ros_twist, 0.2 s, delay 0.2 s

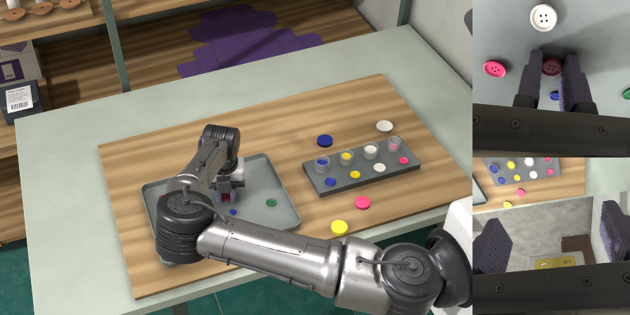R 581 -75 1285, 0 0 -100, 0 -100 0, 94. L 539 389 851, 0 0 -100, -29 -96 0, 21. Base. Camera -402 622 1949, 68 -19 -71, -32 -95 -5

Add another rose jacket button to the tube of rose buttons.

right_twist: {linear: {x: 0.000, y: 0.000, z: 0.000}, angular: {x: 0.00, y: 0.00, z: 0.00}}
right_gripper: {position: 0.094}
left_twist: {linear: {x: 0.002, y: -0.066, z: 0.127}, angular: {x: 0.00, y: 0.00, z: 0.25}}
left_gripper: {position: 0.000}
cmd_vel: {linear: {x: 0.000, y: 0.000}, angular: {z: 0.00}}
